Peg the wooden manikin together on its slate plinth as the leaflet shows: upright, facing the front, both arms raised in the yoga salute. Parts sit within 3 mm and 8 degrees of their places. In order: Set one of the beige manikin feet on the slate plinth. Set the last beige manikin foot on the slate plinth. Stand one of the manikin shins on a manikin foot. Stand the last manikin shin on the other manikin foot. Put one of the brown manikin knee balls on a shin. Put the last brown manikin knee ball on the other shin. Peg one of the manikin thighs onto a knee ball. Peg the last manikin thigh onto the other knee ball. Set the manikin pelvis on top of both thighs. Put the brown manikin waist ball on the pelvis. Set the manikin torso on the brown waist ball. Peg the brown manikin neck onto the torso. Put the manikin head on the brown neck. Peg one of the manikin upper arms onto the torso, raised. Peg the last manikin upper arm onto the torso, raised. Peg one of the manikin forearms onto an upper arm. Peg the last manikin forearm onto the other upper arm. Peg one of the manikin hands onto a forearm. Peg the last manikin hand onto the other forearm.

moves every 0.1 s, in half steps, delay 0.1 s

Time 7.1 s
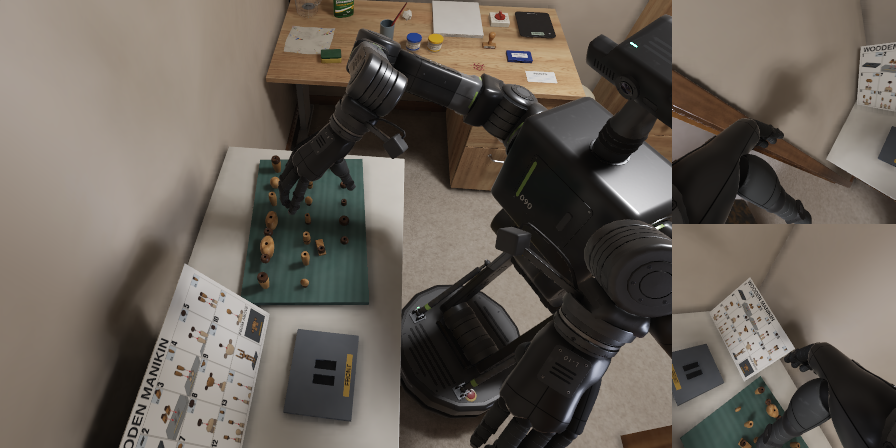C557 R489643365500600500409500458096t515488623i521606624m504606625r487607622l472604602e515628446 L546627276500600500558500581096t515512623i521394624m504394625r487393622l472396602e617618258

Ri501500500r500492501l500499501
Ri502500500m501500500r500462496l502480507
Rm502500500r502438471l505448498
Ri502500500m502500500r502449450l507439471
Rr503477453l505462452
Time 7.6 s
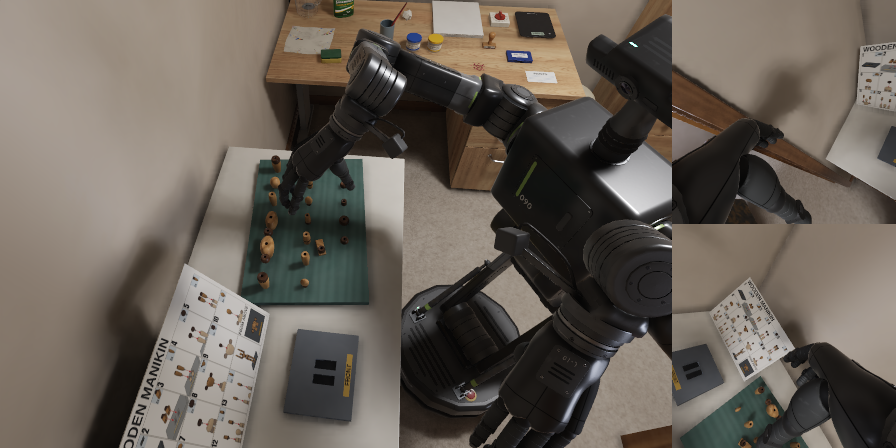C557 R489643364500600500409500458096t515488623i523605624m505606625r487563614l474577609e515628447 L546627276500600500558500581096t515512623i521394624m504394625r487393622l472396602e617618258

Rl502489465
Rl500501484
Rr500500498
R503498501r500500499
R504500498496500497500l500500499
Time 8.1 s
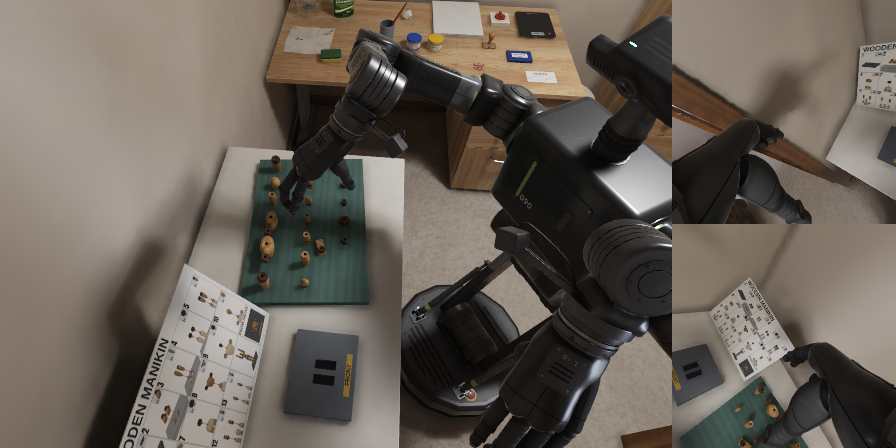C557 R489643365500600500409500458096t515488623i524605624m506606625r490540567l479539561e515628447 L546627276500600500558500581096t515512623i521394624m504394625r487393622l472396602e617618258

R508504494493500495500r500500499
R513510487487498488500
R519512479481498485500
R522514473477500480500
R529516468471500474500
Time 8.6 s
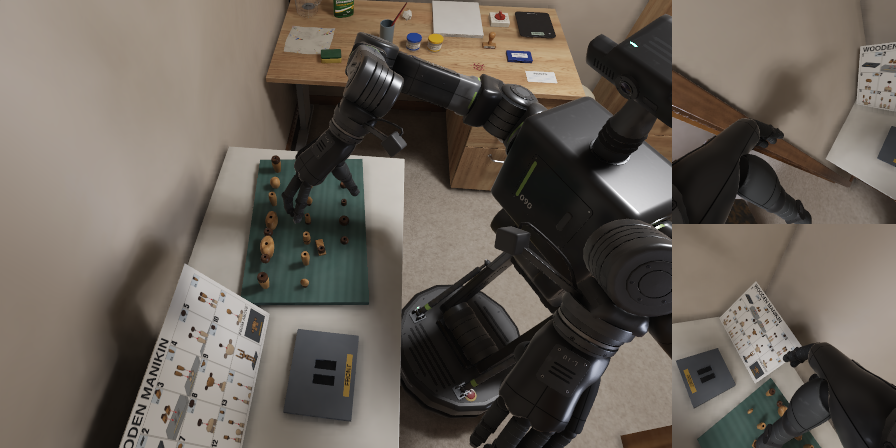C557 R491645361507599492410503457096t515488623i524605624m506606625r490540566l478539560e515631447 L546627276500600500558500581096t515512623i521394624m504394625r487393622l472396602e617618258

R534514465466500468500
R539510462461502462500
R544504462457504454500
R546496461452506446500
R546486466452508439500
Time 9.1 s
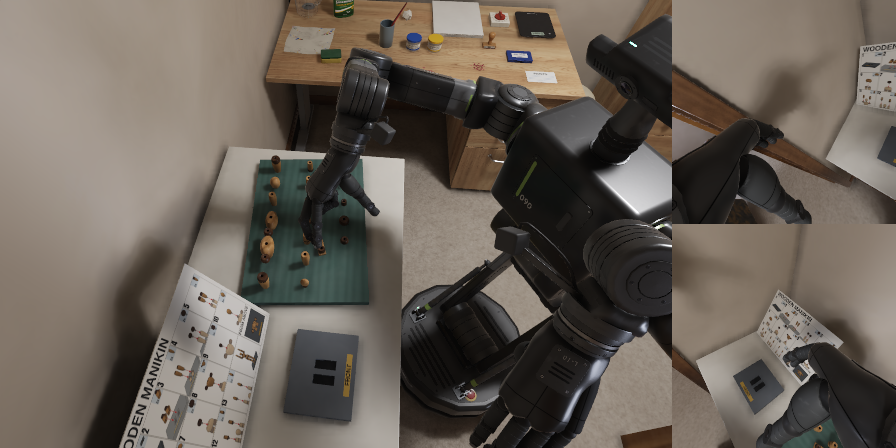C557 R501647350535586463412517456096t515488623i524605624m506606625r490540566l478539560e513640449 L546627276500600500558500581096t515512623i521394624m504394625r487393622l472396602e617618258

R542476472451510433500
R538464481449512425500
R529450490447514417500
R515440504445516409500
R498434519446516402500
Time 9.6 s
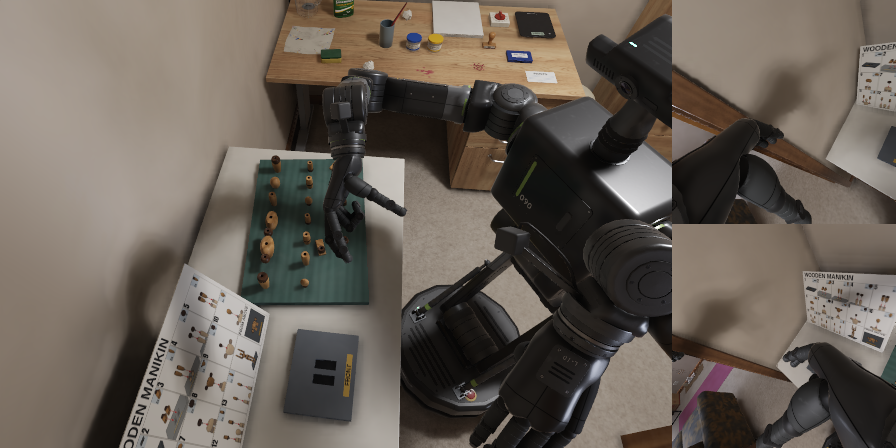C557 R512638342566529431427547450096t515488623i524605624m506606625r490540566l478539560e513656454 L546627276500600500558500581096t515512623i521394624m504394625r487393622l472396602e617618258

R478432536449516398500e522576531
R458432550448514392500
R438438565448514387500
R421450582448512383500
R404466599446510379500e544564543
